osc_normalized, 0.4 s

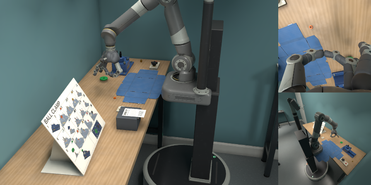R 498 37 111, 0 0 -100, 95 -32 0, 0, tips 0 -13 158, 30 110 168, 0 7 160, -30 110 168. Base. Camera -110 1823 953, 21 -87 -45, -97 -23 -1

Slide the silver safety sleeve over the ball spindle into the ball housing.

[0.251, 0.144, -0.023, -0.086, 0.006, 0.628, 0.17, 0.000, -0.211, 0.081, 0.000, 0.092, -0.069, 0.000, 0.236, 0.084, 0.000, 0.087, -0.065, 0.000, 0.000, 0.000]
